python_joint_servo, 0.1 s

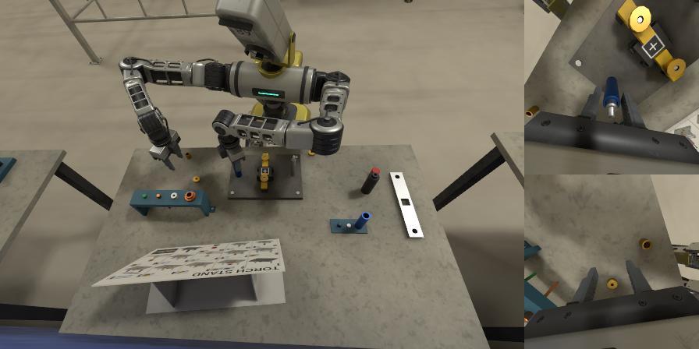R joints 129 75 -125 122 -81 87 139, 351 -320 82, 0 0 -100, -100 10 0, 50. L joints 104 1 -93 99 -77 85 -131, 325 -80 95, 0 0 -100, 74 67 0, 35. Torso joints 348. Base. Camera 781 183 800, -51 -19 -84, -24 97 -7
right.servo_j([2.250, 1.309, -2.186, 2.131, -1.409, 1.522, 2.433])
right.gripper.move(0.050)
left.servo_j([1.815, 0.022, -1.624, 1.728, -1.339, 1.484, -2.287])
left.gripper.move(0.035)
torso.move(0.348)
base.move(0.000, 0.000, 0.000)

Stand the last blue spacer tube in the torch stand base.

left.servo_j([1.847, 0.028, -1.586, 1.716, -1.301, 1.520, -2.293])
